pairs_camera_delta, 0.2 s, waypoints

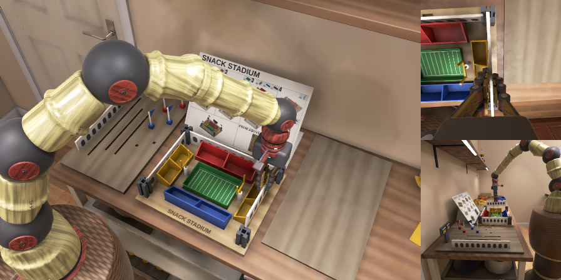R 161 127 1098, -1 67 74, 87 37 -33, 5. Base. Camera 1085, -1 -65 -76

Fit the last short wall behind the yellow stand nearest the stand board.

position x=+1 y=+1 z=+3 grip=-5 | base forward=+0 left=+1 turn_left=+0.0
